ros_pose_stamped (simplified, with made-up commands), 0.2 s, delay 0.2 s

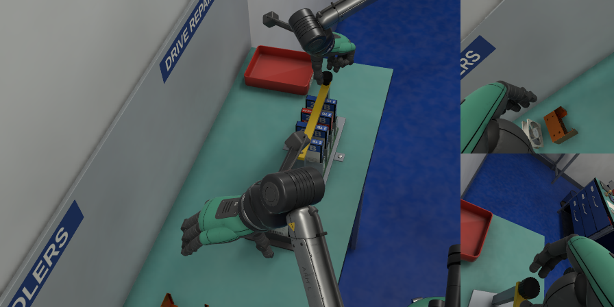R 490 -332 155, 0 0 -100, -33 -94 0, 38, tips 15 20 124, 23 73 126, 6 73 125, -10 40 66, -21 39 60. L 524 211 273, 0 0 -100, -100 0 0, 96, tips 15 12 123, 21 -106 124, 4 -106 125, -13 -107 122, -28 -104 102. Camera 304 638 1044, 27 -59 -76, -94 -32 -9
right_pose: {position: {x: 0.4896, y: -0.3320, z: 0.1546}, orientation: {x: 0.986, y: -0.167, z: -0.002, w: 0.001}}
right_gripper: {position: 0.0376}
right_thumb: {thumb_x: 0.0154, thumb_y: 0.0203, thumb_z: 0.1243}
right_index: {index_x: 0.0232, index_y: 0.0727, index_z: 0.1256}
right_middle: {middle_x: 0.0060, middle_y: 0.0731, middle_z: 0.1253}
right_ring: {ring_x: -0.0098, ring_y: 0.0400, ring_z: 0.0662}
right_little: {little_x: -0.0213, little_y: 0.0393, little_z: 0.0596}
left_pose: {position: {x: 0.5235, y: 0.2115, z: 0.2726}, orientation: {x: 0.707, y: -0.707, z: 0.000, w: 0.000}}
left_gripper: {position: 0.0960}
left_thumb: {thumb_x: 0.0151, thumb_y: 0.0120, thumb_z: 0.1231}
left_index: {index_x: 0.0211, index_y: -0.1057, index_z: 0.1242}
left_middle: {middle_x: 0.0040, middle_y: -0.1062, middle_z: 0.1253}
left_ring: {ring_x: -0.0125, ring_y: -0.1069, ring_z: 0.1215}
left_little: {little_x: -0.0281, little_y: -0.1044, little_z: 0.1022}

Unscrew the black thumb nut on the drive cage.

right_pose: {position: {x: 0.4897, y: -0.3318, z: 0.1460}, orientation: {x: 0.986, y: -0.169, z: -0.002, w: 0.001}}
right_gripper: {position: 0.0206}
right_thumb: {thumb_x: 0.0155, thumb_y: 0.0283, thumb_z: 0.1243}
right_index: {index_x: 0.0233, index_y: 0.0620, index_z: 0.1256}
right_middle: {middle_x: 0.0060, middle_y: 0.0640, middle_z: 0.1253}
right_ring: {ring_x: -0.0098, ring_y: 0.0400, ring_z: 0.0663}
right_little: {little_x: -0.0213, little_y: 0.0393, little_z: 0.0601}
left_pose: {position: {x: 0.5232, y: 0.2115, z: 0.2725}, orientation: {x: 0.707, y: -0.707, z: 0.000, w: 0.000}}
